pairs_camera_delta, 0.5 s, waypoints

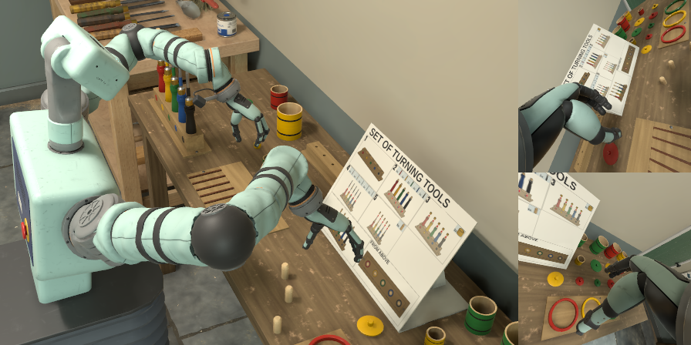R 140 148 1307, 0 81 58, 97 15 -21, 81, tips 13 -10 103, 18 89 104, 3 90 105. L -26 -79 1618, -1 81 58, -97 -15 20, 32, tips 12 -17 105, 20 -62 106, 5 -62 105. Base. Camera 1146, 0 -81 -58

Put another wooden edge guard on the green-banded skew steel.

R: position x=+0 y=+1 z=+0 rotation rx=+0.1 ry=+0.0 rz=+0.0 thumb thumb_x=+0 thumb_y=+0 thumb_z=+0 | L: position x=+69 y=+171 z=-63 rotation rx=-0.2 ry=+15.1 rz=+10.5 grip=-1 thumb thumb_x=+0 thumb_y=+0 thumb_z=+0
